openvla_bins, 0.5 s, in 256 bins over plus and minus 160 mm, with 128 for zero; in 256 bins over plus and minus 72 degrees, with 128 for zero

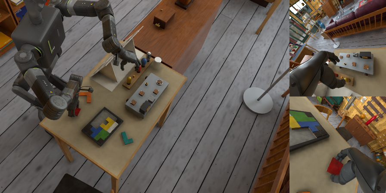R -447 93 1612, -10 51 85, -28 81 -52, 51, tips 15 13 124, 23 78 125, 7 79 125, -10 40 63, -21 39 57. L -88 -163 1459, -10 50 86, -98 7 -16, 61, tips 15 -9 124, 24 -85 125, 6 -85 126, -10 -41 66, -21 -39 59. Base. Camera 1495, 10 -50 -86

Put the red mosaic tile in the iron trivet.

135 123 113 128 129 130 93 128 130 127 128 126 128 128 126 127 128 128 124 128 129 125 128 128 128 128 128 128 163 128 128 128 128 128 128 128 128 128 128 128 128 128 128 128 128 128 128
